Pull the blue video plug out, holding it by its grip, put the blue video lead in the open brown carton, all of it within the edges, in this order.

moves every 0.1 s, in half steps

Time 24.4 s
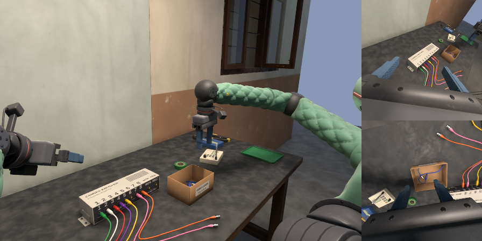C515 R522585466501600500439500421060e634554521 L422562385511550586599498489110e455623254

hold
hold
hold
hold
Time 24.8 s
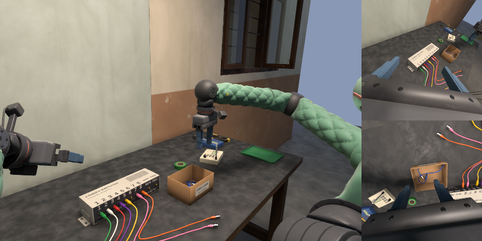C515 R522585466501600500439500421060e634554521 L422562385511550586599498489110e455623254

hold
hold
hold
hold
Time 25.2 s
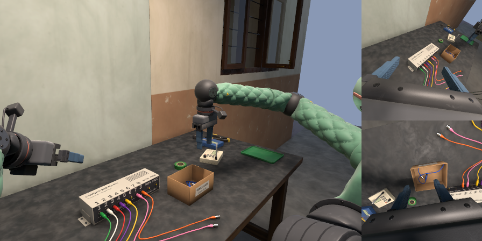C515 R522585466501600500439500421060e634554521 L422562385511550586599498489110e455623254

done
